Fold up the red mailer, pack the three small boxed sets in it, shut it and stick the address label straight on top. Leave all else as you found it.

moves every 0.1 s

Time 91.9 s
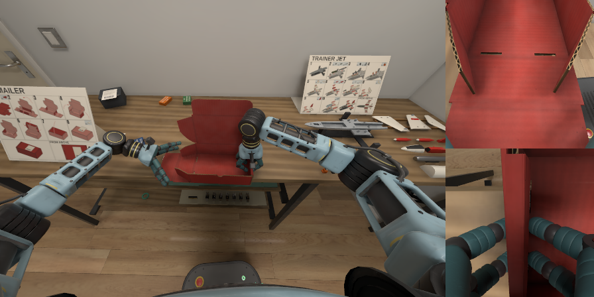C548 R528625337510599499401510504007t518492629i519515626m481515626r481492628e587575296 L451623339587550497497500400112t518593614i519407615m481408615r481593614e392583266 E496548

R500500499500499500500i500497499 L488502497m500498498
Li500499499
R501500499t500500499i500497499m500498499
hold
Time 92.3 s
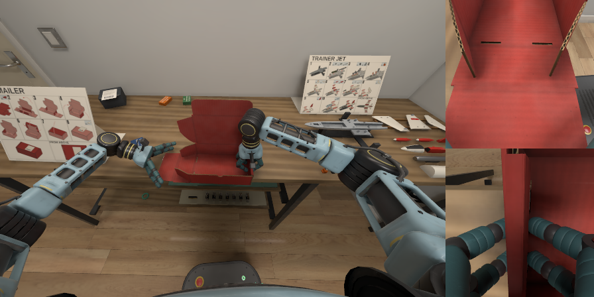C548 R528625337510599499401510503007t518491629i519514626m481514626r481491629e587575296 L447624339587550497497500400112t518594613i519406613m481406613r481594613e391583265 E496548

Ri500496499
Rt500501500
Rm500498499 L502499499
R501500498r500503498
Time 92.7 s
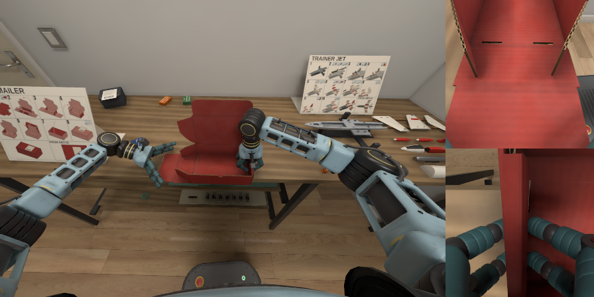C548 R528625337510599499401510503007t518491629i519514626m481514626r481491629e587575296 L448624339587550497497500400112t518594613i519405613m481406613r481594613e391583265 E496548

Rt500501500i500497498
L501500499
hold
Rt500500501
Ri500496499
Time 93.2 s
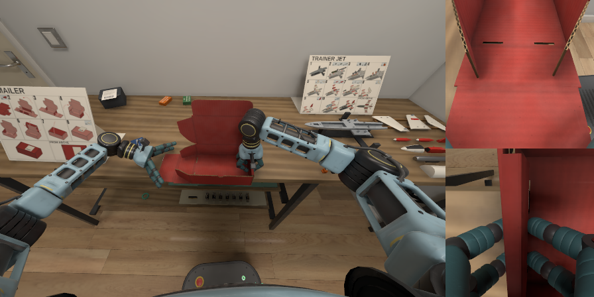C548 R528625336510599499401510503007t518490629i519513626m481514626r481491629e587575296 L448624339587550497497500400112t518594613i519405613m481406613r481594613e391583265 E496548

Rt500492501i500503500m500505501r500494500 Lt500493505i500507505m500507505r500493505
R501498499t500476501i500520504m500522504r500478501 L500499499t500487509i500514509m500513509r500487509
R501497499t500476501i500527505m500527505r500473501 L500498500t500488507m500513508r500487508
R501495499t500484500i500522504m500518503r500481501 L499498500t500489507i500511507m500513508r500487508
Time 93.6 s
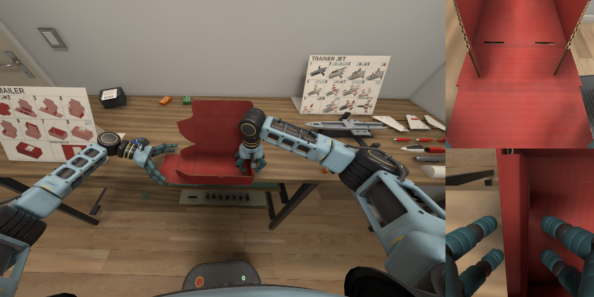C548 R528624336510599499401510503039t518472631i519527629m481529630r481476630e587575296 L448624339587550497497500400112t519583621i519416620m481415620r481584620e391583265 E496548

R501494499t500495500i500508502m500505501r500491501 L499498501t500490506i500511506m500512507r500489507
R501490499i500498500m500497500r500498501 Lt500488507i500510506m500511507r500489507
R500484499500500501500 Lt500487507i500513508m500512507r500488507
R500473501501500506500i500497500 Lt500488505i500511506m500511505r500488505
